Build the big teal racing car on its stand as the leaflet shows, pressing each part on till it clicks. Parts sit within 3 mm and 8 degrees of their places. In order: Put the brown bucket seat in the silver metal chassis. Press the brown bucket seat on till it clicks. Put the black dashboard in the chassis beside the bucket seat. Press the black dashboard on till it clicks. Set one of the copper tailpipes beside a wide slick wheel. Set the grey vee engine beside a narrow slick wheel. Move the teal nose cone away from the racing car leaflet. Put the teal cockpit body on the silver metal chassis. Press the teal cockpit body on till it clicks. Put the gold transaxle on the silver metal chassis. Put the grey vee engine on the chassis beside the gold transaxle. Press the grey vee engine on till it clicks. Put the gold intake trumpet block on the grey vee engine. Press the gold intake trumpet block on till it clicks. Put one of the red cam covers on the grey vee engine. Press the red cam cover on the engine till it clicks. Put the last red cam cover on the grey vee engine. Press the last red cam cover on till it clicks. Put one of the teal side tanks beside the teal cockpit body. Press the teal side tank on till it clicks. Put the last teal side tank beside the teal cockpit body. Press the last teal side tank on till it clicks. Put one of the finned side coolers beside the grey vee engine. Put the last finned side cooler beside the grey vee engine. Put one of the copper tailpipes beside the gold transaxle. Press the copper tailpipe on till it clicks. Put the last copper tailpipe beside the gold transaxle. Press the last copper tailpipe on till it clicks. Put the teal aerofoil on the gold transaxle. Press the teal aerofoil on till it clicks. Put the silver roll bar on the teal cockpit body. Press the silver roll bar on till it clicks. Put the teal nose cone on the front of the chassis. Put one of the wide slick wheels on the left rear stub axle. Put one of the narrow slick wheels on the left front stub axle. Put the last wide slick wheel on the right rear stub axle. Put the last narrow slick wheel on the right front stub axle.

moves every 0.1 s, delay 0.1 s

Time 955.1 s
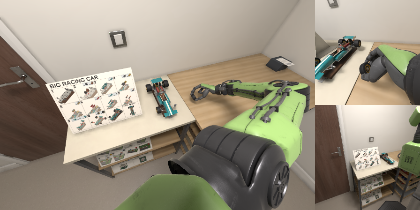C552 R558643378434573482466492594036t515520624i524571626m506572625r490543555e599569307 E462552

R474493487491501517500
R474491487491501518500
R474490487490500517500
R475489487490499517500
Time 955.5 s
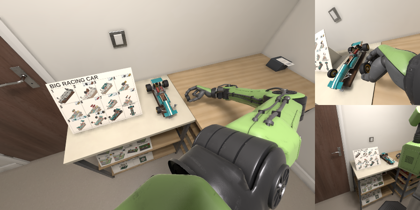C552 R547639372418551474468497595036t515520624i524571626m506572625r490543555e599575304 E462552

R477489488491499516500
R480490490492499514500
R484491492494499511500
R488493494495499508500
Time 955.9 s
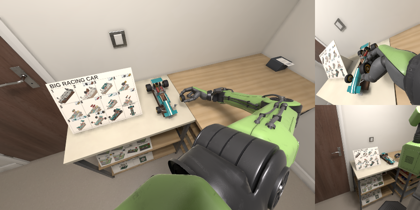C552 R538634368410531468467502594036t515520624i524571626m506572625r490543555e598580302 E462552

R493495496497499505500
R497498498
hold
hold
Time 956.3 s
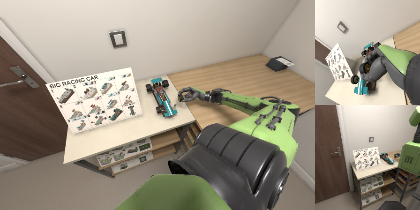C552 R536633367409526467466503594036t515520624i524571626m506572625r490543555e598581302 E462552

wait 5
R500502500
R500508500e500508500
R500516500e500516500
R500523500e500522499
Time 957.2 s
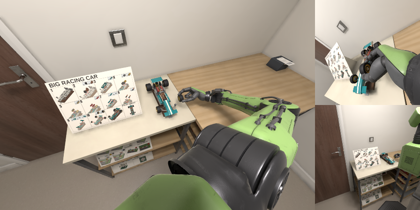C552 R537633367409526467466503594036t515520624i524571626m506572625r490543555e598581302 E462552

R500526500e500525499
R500525500e500524499
R500521501e500522501
R500513501e500514501
